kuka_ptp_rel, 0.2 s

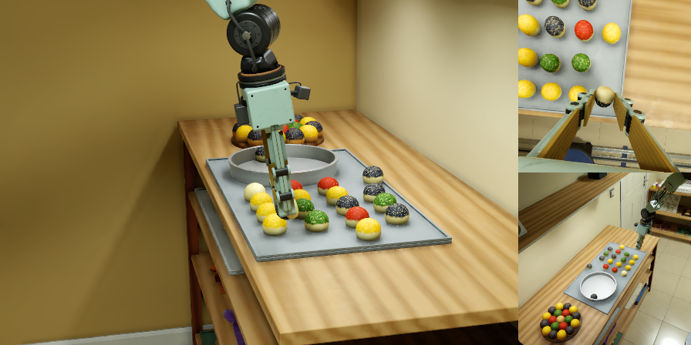R joints 18 51 97 9 24 -24, 862 -250 106, 15 2 -99, -4 -100 -2, 42. Torso joints 274. Base. Camera 520 -1830 630, 18 94 -28, 98 -19 -2

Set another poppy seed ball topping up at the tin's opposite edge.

PTP_REL {A1 0.42, A2 1.06, A3 -4.15, A4 0.51, A5 7.54, A6 6.24}
GRIP(41.4)
